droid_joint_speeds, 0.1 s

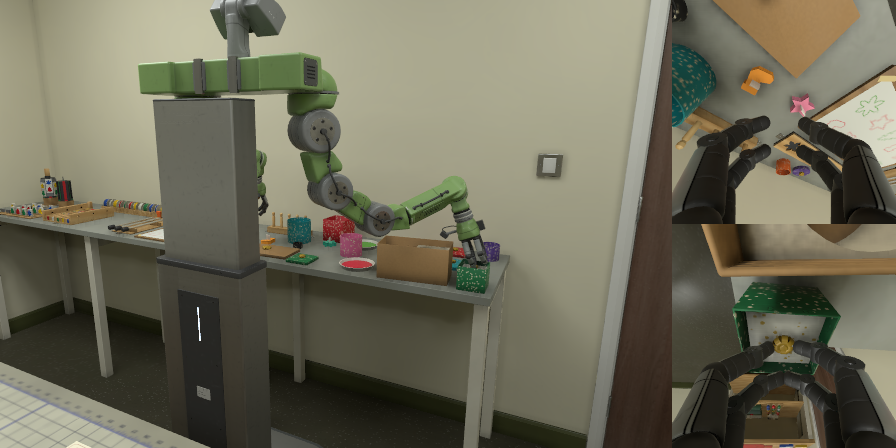R joints 36 17 29 63 127 113 96, 494 -582 87, 5 -37 -93, 99 13 1, 19, tips 18 -17 146, 18 18 146, -18 5 141, -18 -5 141. L joints 17 18 27 76 126 125 69, 605 400 149, 27 26 -93, -69 73 0, 30, tips 18 23 147, 18 -23 146, -18 -23 146, -18 23 146. Torso joints 747. Base. Camera -992 -811 544, 87 44 -22, 45 -89 0

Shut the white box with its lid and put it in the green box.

[-0.01, -0.07, 0.04, 0.06, -0.03, 0.05, -0.02, 0.97, 0.000, 0.000, 0.000, 0.000, 0.000, 0.000, 0.000, 0.000, 0.000, 0.000, 0.000, 0.000, 0.00, 0.00, 0.00, 0.00, 0.00, 0.00, 0.00, 0.76, 0.000, 0.000, 0.000, 0.000, 0.000, 0.000, 0.000, 0.000, 0.000, 0.000, 0.000, 0.000, 0.000, 0.000, 0.000, 0.00]
